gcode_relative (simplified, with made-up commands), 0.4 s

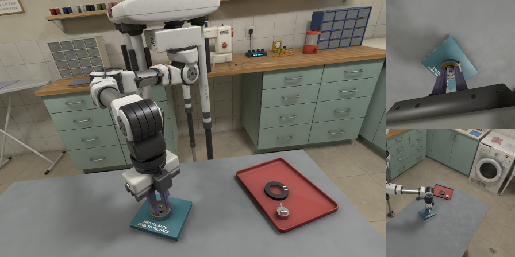R 747 -292 894, -1 -1 -100, -34 94 -1, 19. Camera 1094 -327 1275, -81 32 -49, 42 90 -10

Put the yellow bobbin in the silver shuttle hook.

G91 G1 X-0.1 Y0.1 Z1.3 A0.0 B0.0 C0.0 S33.9
